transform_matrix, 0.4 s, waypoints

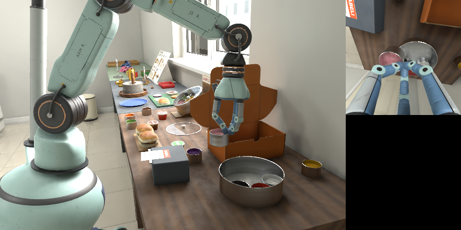R 354 -300 168, -14 -8 -99, 78 -63 -6, 0, tips 0 -8 146, 5 2 145, -1 4 144. Base. Camera -127 -826 444, 47 83 -30, 86 -51 -5
matrix: 0.614 0.777 -0.141 0.354 0.774 -0.627 -0.084 -0.300 -0.154 -0.058 -0.986 0.168; gripper: 0.000; thumb: 0.000 -0.008 0.146; index: 0.005 0.002 0.145; middle: -0.001 0.004 0.144
base: 0.000 0.000 0.000

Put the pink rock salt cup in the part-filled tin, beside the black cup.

matrix: 0.710 0.688 -0.150 0.361 0.686 -0.724 -0.073 -0.340 -0.159 -0.051 -0.986 0.116; gripper: 0.016; thumb: 0.000 0.009 0.136; index: -0.016 -0.009 0.128; middle: 0.017 -0.010 0.129
